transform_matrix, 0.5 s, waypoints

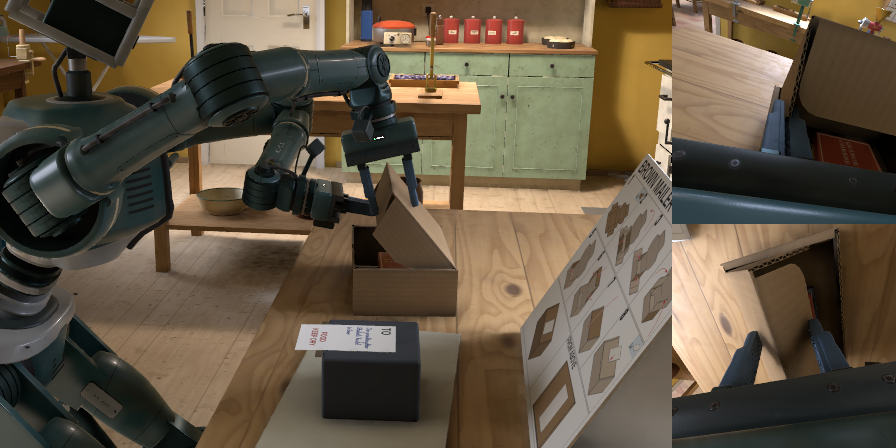R 518 -51 155, 23 0 -97, -97 0 -23, 51. L 505 93 103, 98 5 -18, 6 -100 3, 2. Base. Camera 478 -1391 500, -3 96 -27, 100 4 1
right matrix: 0.000 -0.973 0.232 0.518 -1.000 0.000 0.000 -0.051 0.000 -0.232 -0.973 0.155; gripper: 0.051
left matrix: 0.183 0.055 0.982 0.505 0.037 -0.998 0.050 0.093 0.982 0.027 -0.184 0.103; gripper: 0.002
base: 0.000 0.000 0.000

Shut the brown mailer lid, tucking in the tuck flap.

right matrix: -0.006 -0.928 0.373 0.507 -1.000 0.006 -0.001 -0.052 -0.001 -0.373 -0.928 0.155; gripper: 0.048
left matrix: 0.174 0.049 0.983 0.504 0.042 -0.998 0.042 0.093 0.984 0.034 -0.176 0.104; gripper: 0.000
